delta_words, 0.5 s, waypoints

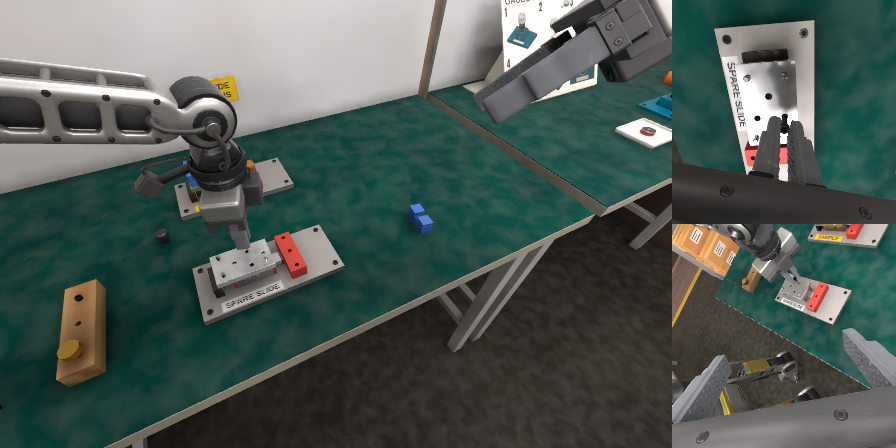R 145 133 282, -74 67 -1, 31 36 88, 110. L -147 377 328, 0 100 0, -15 0 99, 9. Base. Camera 1285, 0 73 69, 100 0 0

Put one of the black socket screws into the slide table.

R right 0 L down 21 close 9 B500500500
